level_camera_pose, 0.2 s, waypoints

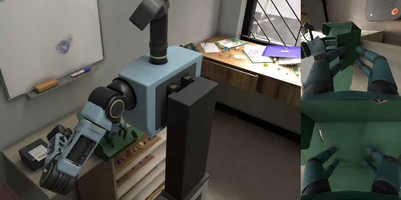R -185 998 1139, -3 100 3, -66 0 -75, 67, tips 19 -41 131, 19 42 131, -19 39 131, -19 -39 131. L -285 918 998, 44 75 50, -50 67 -56, 23, tips 19 20 131, 19 -20 131, -19 -20 131, -19 20 132. Base. Camera 1865, 0 55 84, 100 0 0
R454749535497600503434500425067t500500500i500500500m500500500r500500500 L429730499544575550450567444023t500500500i500500500m500500500r500500500 B500500500

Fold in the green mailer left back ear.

R454749535496600503434500425063t500501501i500497501 L425726496536585540444553437024i500499500m500499500
